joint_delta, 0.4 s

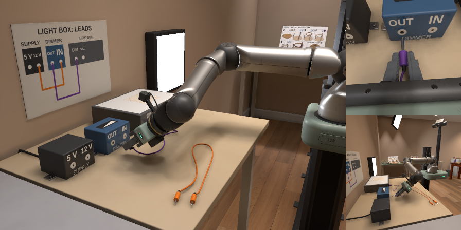R joints 90 87 76 96 -139 85 -76, 429 -558 839, -1 -78 -63, -100 0 1, 13. Torso joints 504. Base. Camera 1092 -58 1220, -83 -44 -33, -47 88 0

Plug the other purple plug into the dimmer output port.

R500497498479505479490487 B500500500
